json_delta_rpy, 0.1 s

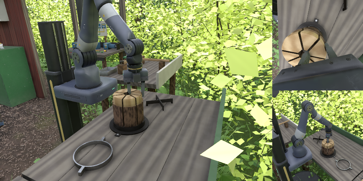R 422 -71 156, 0 0 -100, 81 59 1, 51. Base. Camera 808 -784 497, -44 82 -37, 89 46 -4

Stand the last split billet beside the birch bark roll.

{"arm": {"position": {"x": 0.4, "y": 0.2, "z": -0.2}, "rotation": {"roll": -0.1, "pitch": 0.2, "yaw": 0.0}, "grip": 0.36}}
